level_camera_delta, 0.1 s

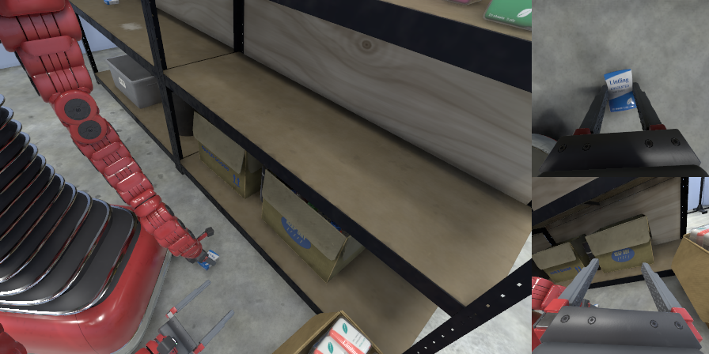R -74 706 294, 65 7 76, 68 39 -62, 80. L -159 1008 578, 26 92 29, 74 0 -67, 43. Camera 1028, 4 69 72, 100 -6 0

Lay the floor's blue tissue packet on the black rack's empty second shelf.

R500500500 L500500500500500500499
